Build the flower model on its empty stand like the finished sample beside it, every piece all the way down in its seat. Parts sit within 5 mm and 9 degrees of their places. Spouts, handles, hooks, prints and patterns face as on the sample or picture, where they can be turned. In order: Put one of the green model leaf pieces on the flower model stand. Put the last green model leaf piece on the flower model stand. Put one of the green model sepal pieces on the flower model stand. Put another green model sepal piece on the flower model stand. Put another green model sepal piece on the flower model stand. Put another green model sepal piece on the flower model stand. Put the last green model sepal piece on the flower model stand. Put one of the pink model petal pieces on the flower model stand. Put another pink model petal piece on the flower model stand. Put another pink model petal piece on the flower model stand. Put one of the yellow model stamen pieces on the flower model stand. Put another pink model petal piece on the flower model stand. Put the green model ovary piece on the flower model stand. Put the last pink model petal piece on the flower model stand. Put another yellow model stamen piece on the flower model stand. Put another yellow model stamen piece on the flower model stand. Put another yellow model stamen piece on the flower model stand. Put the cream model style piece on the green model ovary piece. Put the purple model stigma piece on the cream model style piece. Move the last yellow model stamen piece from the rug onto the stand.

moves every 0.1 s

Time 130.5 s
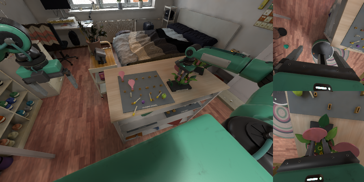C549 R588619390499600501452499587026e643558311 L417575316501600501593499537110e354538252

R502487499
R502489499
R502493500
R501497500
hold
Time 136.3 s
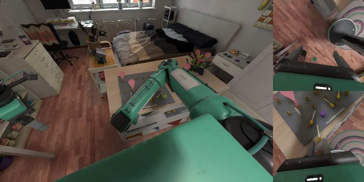C549 R495639320519580557594501466026e549576353 L405586287500600500582500443110e344549221

hold
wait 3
R503504500499500500500e496493501
R504507501e495488502
R505511504499500500500e496487502
R505514506e500492502
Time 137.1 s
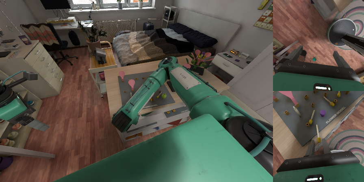C549 R496642321520581556594501466026e549573354 L405586287500600500582500443110e344549221

R505515507499500501500e504498501
R505513507
R504509505
R502505502
hold
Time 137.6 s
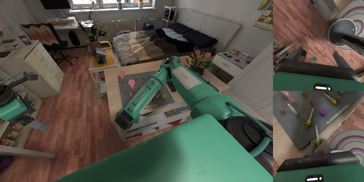C549 R497647324519581555594501466026e552573354 L405586287500600500582500443110e344549221

hold
R502501499500500500474
hold
hold
hold
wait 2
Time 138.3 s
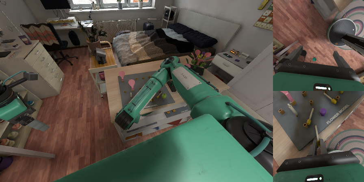C549 R497647324519581555594501466012e552574354 L405586287500600500582500443110e344549221

R501498500
R501493500
R502482500500501500500
R504471501499502500500
R510463504496504501500e517474505
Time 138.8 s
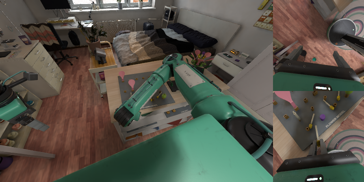C549 R498638324520582553593501464012e554570355 L405586287500600500582500443110e345549221

R518459510493508503500e529460504
R529458517489513506500e552452501 Le500504498
R539458523485518508500e577459492
R547459528483522511500 Le500499496
R550460530482525513500
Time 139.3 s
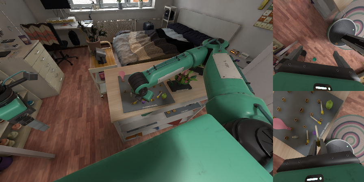C549 R516614336518595525578501438012e590550351 L405585287500600500582500443110e344549220

R551458532482526516500
R550458533484525517500
R549458534486525518500
R548460535488526519500
R548466536490525521500
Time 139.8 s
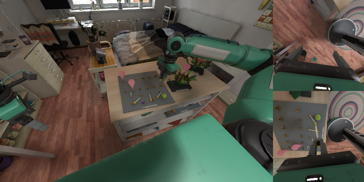C549 R541591354488599496541501409012e633550324 L404585287500600500582500443110e344548220

R548473537491525522500
R548483538493525522500
R548493539496525523500
R548503540499525523500
R548510540501526523500
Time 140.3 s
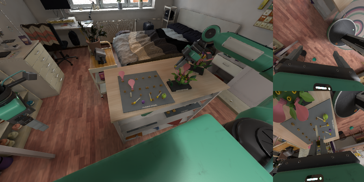C549 R566585376446584502496500400012e650555300 L404585287500600500582500443110e344548220

R547517541503525522500
R547523541505525522500
R545527539506523520500
R541528534507521517500
R532527527506516514500
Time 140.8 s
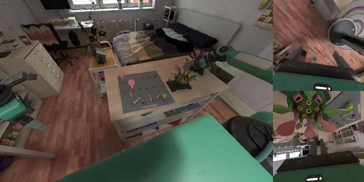C549 R589597396427558536455499411012e655555286 L404585287500600500582500443110e344548220

R524524520505512510500e498505505 Le499502499
R515520513504508506500
R509514508503505503500
R504511502
R502506500
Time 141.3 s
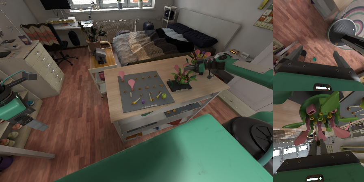C549 R595604402427550547446500416012e655557286 L404585287500600500582500443110e344548220

R501504499
hold
hold
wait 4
R502503501500500501500
R502504501
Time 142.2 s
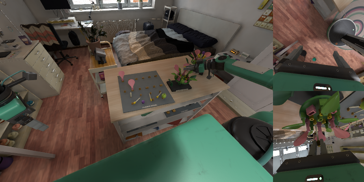C549 R595605402427550547446499416012e655557286 L404585287500600500582500443110e344548220

R502505501499500501500
R502505500
R502505499
R501506499
hold
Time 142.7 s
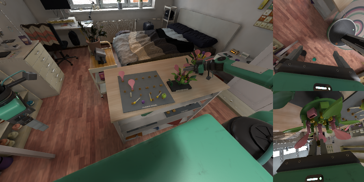C549 R595607402427550546446498416012e655557287 L404585287500600500582500443110e344548220

hold
hold
R502505499e497494509 Le500498498
R502509499
R501512500
